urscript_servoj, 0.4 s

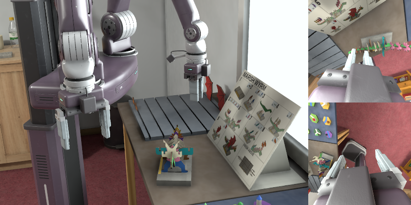R joints 67 14 3 136 0 26 -23, 166 -440 288, 0 0 -100, -71 -71 0, 94. L joints -21 9 44 102 1 26 5, 362 71 219, 1 -1 -100, -27 -96 1, 26. Torso joints 766. Base. Camera 553 -1306 719, -23 91 -35, 97 23 -4
servoj([1.1755, 0.2520, 0.0460, 2.3808, 0.0064, 0.4618, -0.3986]) # right
rq_move(0) # right
servoj([-0.3640, 0.1493, 0.7606, 1.7734, 0.0169, 0.4476, 0.0786]) # left
rq_move(185) # left
set_torso([0.766])
set_base([0.000, 0.000, 0.0000])

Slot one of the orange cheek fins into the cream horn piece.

servoj([1.1753, 0.2518, 0.0461, 2.3811, 0.0047, 0.4608, -0.3969]) # right
servoj([-0.0467, 0.0463, 0.8032, 1.9112, -0.0138, 0.3747, -0.4029]) # left
set_base([0.000, 0.000, -0.0001])
